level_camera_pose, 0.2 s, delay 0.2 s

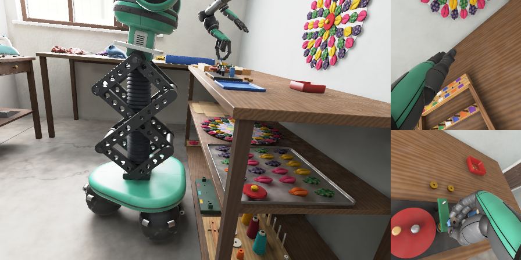R 137 11 1259, 0 100 0, 89 1 -47, 13, tips 15 33 124, 23 62 125, 6 61 125, -10 43 56, -22 42 51. L 213 -137 1572, 0 100 0, -100 0 -7, 29, tips 56 -104 74, 27 -143 97, 5 -153 102, -18 -145 97, -39 -121 88. Base. Camera 916, 3 31 95, 100 -9 0
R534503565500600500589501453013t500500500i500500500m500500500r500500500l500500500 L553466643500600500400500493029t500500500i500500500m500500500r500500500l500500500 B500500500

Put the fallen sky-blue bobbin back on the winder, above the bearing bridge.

R534504565500600500589501453000t502515495i498490497m501492497l501500500 L553466643500600500400500493030i500499500l500498497
